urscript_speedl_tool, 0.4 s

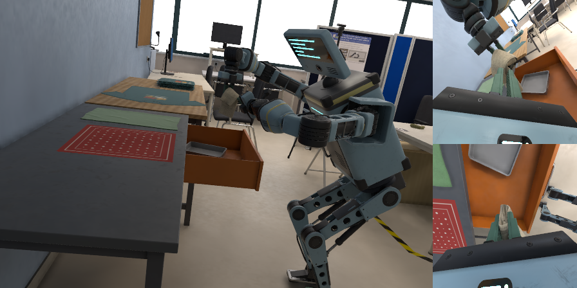R 85 248 1727, -1 100 -1, 93 1 37, 13. L 143 236 1603, -37 0 93, 55 80 22, 9. Base. Camera 618, 4 27 96, 99 -13 0

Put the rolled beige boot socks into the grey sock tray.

speedl(in_tool([0.000, 0.000, 0.000, 0.00, 0.00, 0.00]), a=5) # right
rq_move(236) # right
speedl(in_tool([0.000, 0.000, 0.000, 0.00, 0.00, 0.00]), a=5) # left
rq_move(233) # left
set_base([0.009, -0.036, 0.001])
